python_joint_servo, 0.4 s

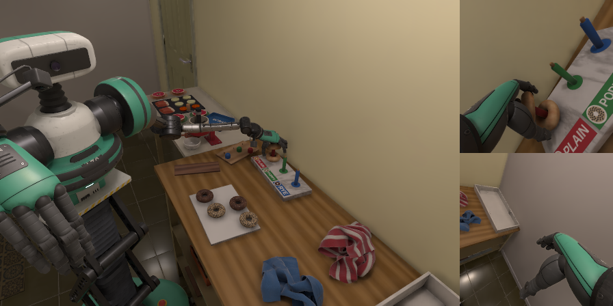R joints -5 132 36 100 117 -71 33, 447 -262 537, 0 0 -100, 100 0 0, 96, tips 15 -12 123, 21 106 124, 4 106 125, -13 107 122, -28 104 102. L joints -15 44 37 78 30 -42 3, 350 749 72, 7 32 -95, -81 -54 -24, 85, tips 15 3 124, 24 -96 126, 6 -97 125, -10 -40 66, -22 -39 59. Torso joints 372. Base. Camera 785 -367 841, -44 71 -55, 85 53 0
right.servo_j([-0.093, 2.300, 0.626, 1.751, 2.043, -1.237, 0.580])
right.gripper.move(0.096)
right.move_thumb(0.015, -0.012, 0.123)
right.move_index(0.021, 0.106, 0.124)
right.move_middle(0.004, 0.106, 0.125)
right.move_ring(-0.013, 0.107, 0.122)
right.move_little(-0.028, 0.104, 0.102)
left.servo_j([-0.254, 0.775, 0.652, 1.362, 0.519, -0.731, 0.044])
left.gripper.move(0.085)
left.move_thumb(0.015, 0.003, 0.124)
left.move_index(0.024, -0.096, 0.126)
left.move_middle(0.006, -0.097, 0.125)
left.move_ring(-0.010, -0.040, 0.066)
left.move_little(-0.022, -0.039, 0.059)
torso.move(0.372)
base.move(0.000, 0.000, 0.000)

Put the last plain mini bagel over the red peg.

left.servo_j([-0.246, 0.824, 0.674, 1.305, 0.702, -0.785, -0.022])
left.move_index(0.024, -0.097, 0.126)
left.move_little(-0.021, -0.039, 0.059)
base.move(0.000, 0.000, -0.001)
